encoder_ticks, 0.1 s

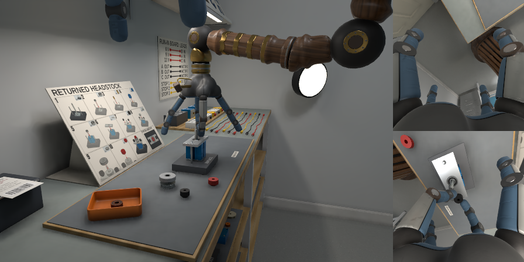R joints 11 3 12 97 -1 -100 51, 525 -429 123, 0 0 -100, 26 -96 0, 19, tips 0 -19 179, 116 0 177, 0 20 179, -127 0 172. L joints -66 62 96 120 -63 -99 37, 559 205 368, 0 0 -100, 0 -100 0, 195, tips 0 110 179, 110 0 179, 0 -110 179, -110 0 179. Torso joints 681. Base. Camera 412 435 322, 14 -96 -23, -99 -15 0
2174,2083,2190,3155,2042,909,2630,19,0,-19,179,116,0,177,0,20,179,-127,0,172,1301,2755,3136,3412,1332,922,2465,195,0,110,179,110,0,179,0,-110,179,-110,0,179,681,0,0,2048

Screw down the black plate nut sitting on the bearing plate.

2176,2084,2188,3153,2042,908,2573,22,0,-20,179,117,0,177,0,22,179,-127,0,172,1301,2755,3137,3411,1332,922,2465,195,0,110,179,110,0,179,0,-110,179,-110,0,179,681,0,0,2048
